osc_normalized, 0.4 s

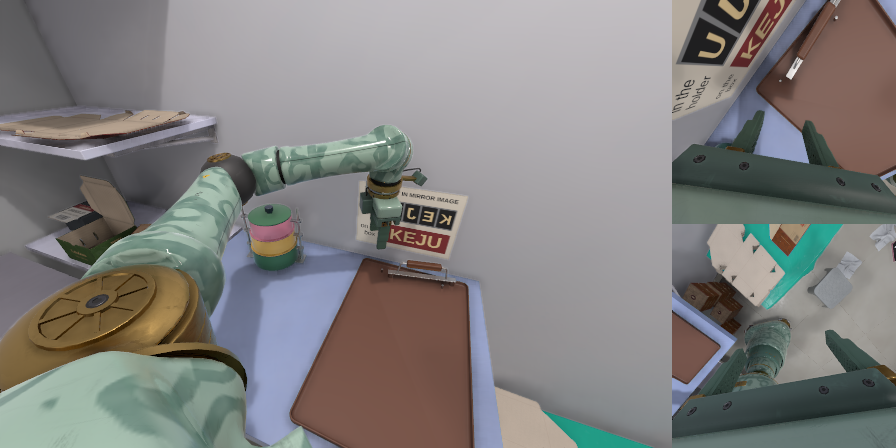R 405 -249 269, 0 0 -100, 0 -100 0, 110. L 500 408 160, 8 9 -99, -47 -87 -12, 54. Base. Head 54 33. Camera 134 72 506, 49 68 -54, 81 -59 0

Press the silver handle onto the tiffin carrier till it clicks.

[0.000, 0.000, 0.000, 0.000, 0.000, 0.000, -1.00, 0.416, -0.281, -0.202, 0.094, -0.017, -0.397, 0.02, 0.000, 0.000, 0.000, 0.000, 0.000]
